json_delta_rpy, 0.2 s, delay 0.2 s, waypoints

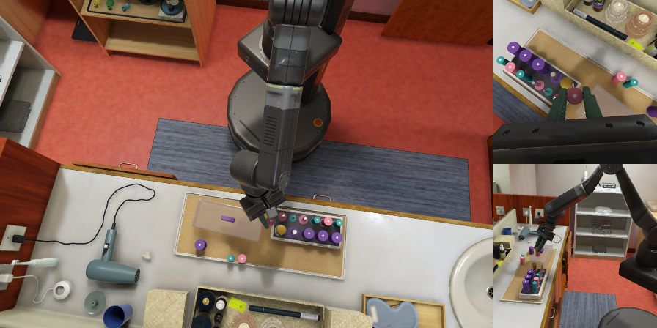R 512 414 161, 11 53 -84, 98 -20 0, 25. Camera 621 437 1073, -18 -21 -96, -74 67 0

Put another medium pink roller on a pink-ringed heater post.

{"arm": {"position": {"x": -73.9, "y": 51.0, "z": -17.3}, "rotation": {"roll": 0.2, "pitch": -0.2, "yaw": 14.8}, "grip": 0.20}}
